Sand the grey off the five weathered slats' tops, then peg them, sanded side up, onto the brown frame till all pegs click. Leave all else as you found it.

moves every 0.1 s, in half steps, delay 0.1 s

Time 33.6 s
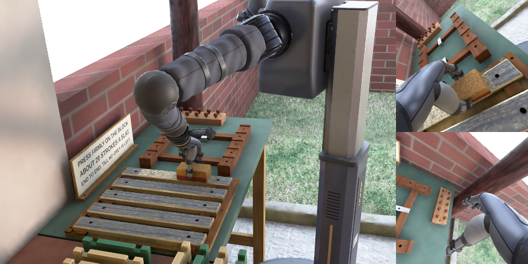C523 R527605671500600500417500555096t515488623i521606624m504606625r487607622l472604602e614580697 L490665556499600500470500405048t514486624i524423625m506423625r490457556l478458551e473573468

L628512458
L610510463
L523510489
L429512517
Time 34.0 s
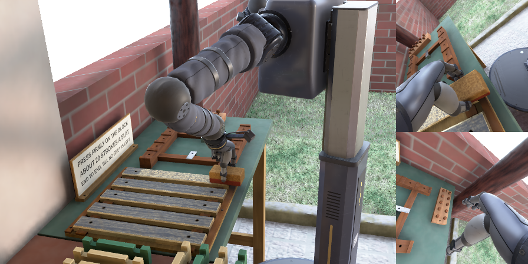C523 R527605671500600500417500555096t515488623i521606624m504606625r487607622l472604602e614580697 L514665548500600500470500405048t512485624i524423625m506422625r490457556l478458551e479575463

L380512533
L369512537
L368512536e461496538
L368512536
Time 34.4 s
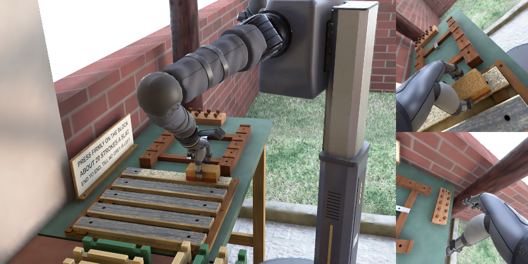C523 R527605671500600500417500555096t515488623i521606624m504606625r487607622l472604602e614580697 L490665556500600500470500404048t516486624i524423625m507423625r490457556l478458551e475573467

L354512539
L330514548e461528556
L314514555e457540574
L318516553e456540587
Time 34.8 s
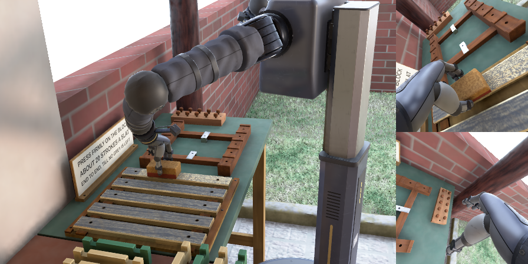C523 R527604671500600500417500555096t515488623i521606624m504606625r487607622l472604602e614580697 L457665566500600500470500404048t516486624i524423625m507423625r490457556l478458551e466575477

L336516548e462536589
L446514514
L575514472
L661514444
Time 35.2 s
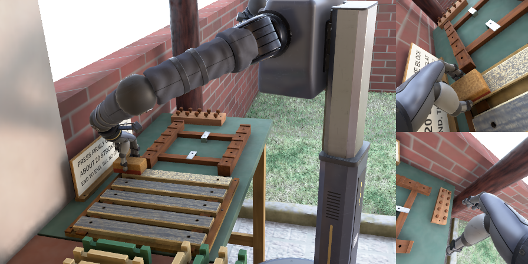C523 R526605672500600500417500555096t515488623i521606624m504606625r487607622l472604602e614580697 L436665573500600500471500404048t514486624i524423625m506423625r490457556l478458551e459581491

L697514433e547468416
L694512436t508456485
L664512449
L639512457
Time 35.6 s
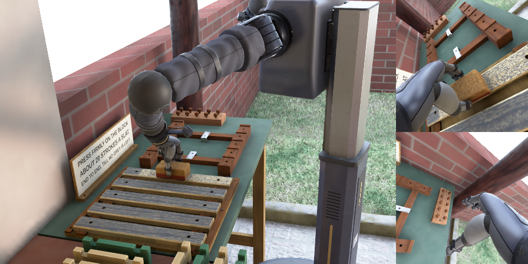C523 R527604671500600500417500555096t515488623i521606624m504606625r487607622l472604602e614580697 L475665560498600500471500404048t513485624i524423625m506423625r490457556l478458551e469574473

L630512457
L632510456
L629510456t508456485
L623510459
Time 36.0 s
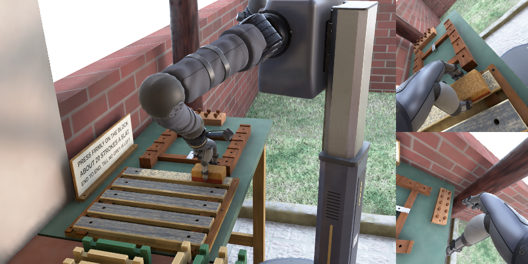C523 R526605671500600500417500555096t515488623i521606624m504606625r487607622l472604602e614580697 L502665552499600500470500405048t514486624i524423625m506423625r490457556l478458551e476573465

L550510483
L451510513
L389512530
L371512536
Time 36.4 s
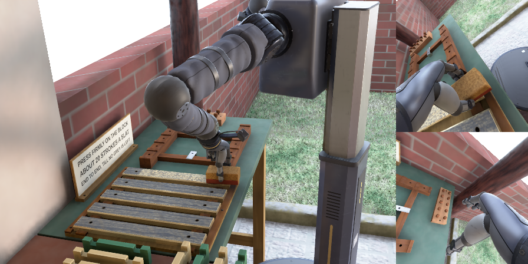C523 R527604671500600500417500555096t515488623i521606624m504606625r487607622l472604602e614580697 L506665551500600500470500404048t520486624i524423625m507424625r490457556l478458551e479574464

L368512536
L368512536t499456485i498523495m499520493e462502541
L364512537e459504547
L341514545e457514555
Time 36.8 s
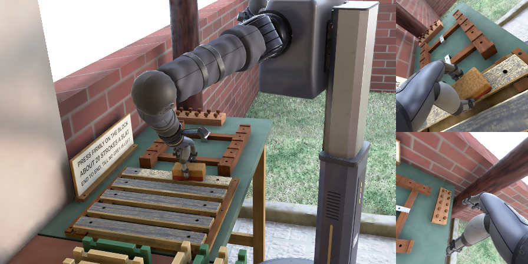C523 R527605671500600500417500555096t515488623i521606624m504606625r487607622l472604602e614580697 L478665559500600500470500404047t522486624i524422625m506424625r490457556l478458551e472573470

L322514552t497456485e454526571
L318514553t499456485e454534582
L326516550e458538591
L396514528
